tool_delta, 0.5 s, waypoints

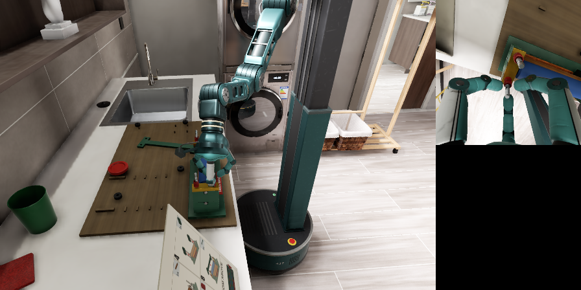R -23 517 592, 0 100 -1, 11 1 99, 22, tips 0 -19 137, 17 10 137, -17 10 136. Base. Camera 672, -1 56 83, 100 2 0

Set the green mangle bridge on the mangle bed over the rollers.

R502501467499501500501t500499500i501500500m499501500 B500500500
